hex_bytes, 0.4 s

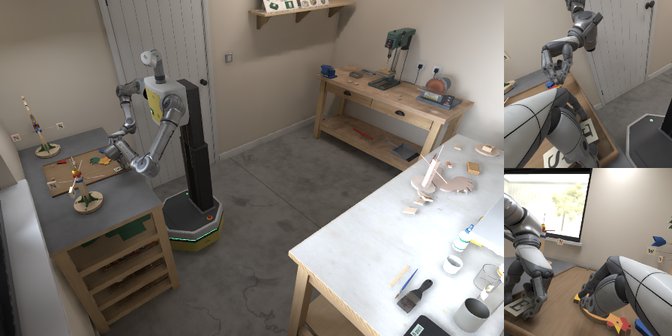R -963 1146 1778, 0 77 -64, -70 -46 -54, 0, tips 18 45 134, 26 55 136, 7 53 135, -11 45 65. L -859 1207 1675, 24 96 15, 54 0 -84, 32, tips 14 -17 123, 16 -84 125, 7 -47 80, -11 -43 71. Base. Camera 2081, 0 59 81, 100 0 0

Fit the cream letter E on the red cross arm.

800800800800800800FFF8008008008008008008008008008008008007F3806807800800800BE880D7E88048038247F68047F38097F4806800800800800
